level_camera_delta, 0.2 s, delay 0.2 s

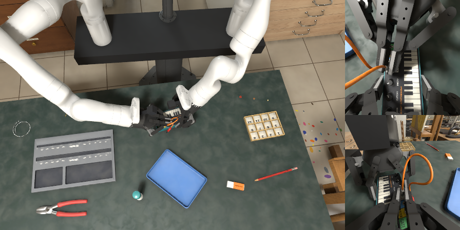R -13 893 329, 88 47 5, 6 0 -100, 7. L 23 919 361, -48 86 -16, -31 0 95, 69. Camera 1744, 1 93 37, 100 -1 0

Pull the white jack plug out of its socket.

R500487500500500500493 L501506501501500499490
